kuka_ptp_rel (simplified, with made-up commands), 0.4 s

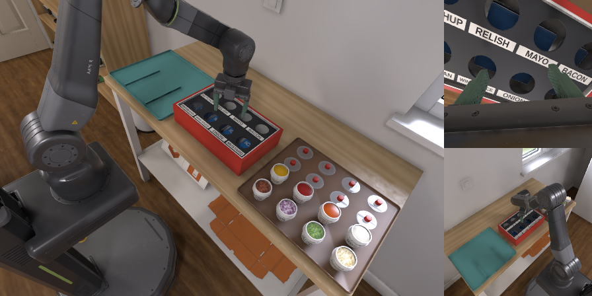R joints 8 37 84 0 58 -38, 547 -137 129, -1 0 -100, 50 -87 0, 86. Torso joints 492. Base. Camera 55 -548 689, 48 42 -77, 72 -69 7

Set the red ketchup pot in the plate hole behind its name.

PTP_REL {A1 1.77, A2 -1.85, A3 0.79, A4 0.15, A5 1.03, A6 13.80}
GRIP(68.1)
